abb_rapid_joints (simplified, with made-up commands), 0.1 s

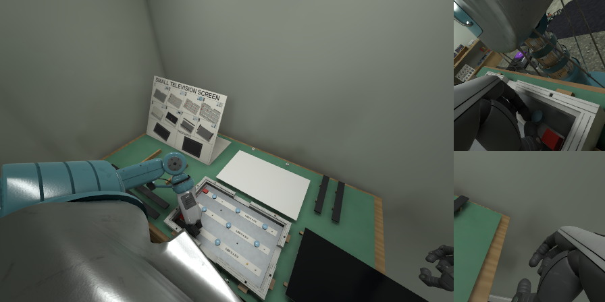R joints 66 55 -78 112 34 -58 80, 529 -210 80, 8 23 -97, 99 -13 5, 13, tips 18 28 106, 17 67 107, 6 44 75. L joints -27 49 13 126 87 -86 -86, 208 293 6, -1 -5 -100, 23 97 -5, 0, tips 17 -37 103, 19 -54 105, 6 -45 63. Torso joints 314. Base. Head 45 43. Camera 124 57 554, 52 51 -68, 71 -71 0
T_ROB_R: MoveAbsJ [66.5,55.1,-78.2,112.5,33.9,-58.2,80.5], v10, fine, tool0;
T_ROB_R: g_MoveTo 12.5;
T_ROB_R: Set_thumb [17.6,27.6,106.5];
T_ROB_R: Set_index [17.5,66.6,107.4];
T_ROB_R: Set_middle [6.3,43.7,74.6];
T_ROB_L: MoveAbsJ [-26.9,48.8,12.8,126.0,87.0,-86.0,-85.8], v10, fine, tool0;
T_ROB_L: g_MoveTo 0.0;
T_ROB_L: Set_thumb [17.4,-37.0,103.4];
T_ROB_L: Set_index [19.3,-53.8,104.8];
T_ROB_L: Set_middle [6.4,-45.3,62.9];
Set_torso [313.8];
Set_base [0.0,0.0,0.0];
Set_head [44.9,43.3];

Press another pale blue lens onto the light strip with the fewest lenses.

T_ROB_R: MoveAbsJ [66.6,55.1,-78.2,112.5,33.9,-58.3,80.4], v10, fine, tool0;
T_ROB_R: g_MoveTo 12.7;
T_ROB_R: Set_thumb [18.4,27.1,106.5];
T_ROB_R: Set_index [17.4,66.6,107.4];
T_ROB_R: Set_middle [6.3,43.7,74.7];
T_ROB_L: MoveAbsJ [-27.0,48.8,13.0,125.9,87.0,-86.0,-85.9], v20, fine, tool0;
T_ROB_L: Set_thumb [18.3,-39.3,103.7];
T_ROB_L: Set_index [19.3,-51.3,105.2];
T_ROB_L: Set_middle [6.4,-45.5,62.7];
Set_base [0.0,0.2,0.0];
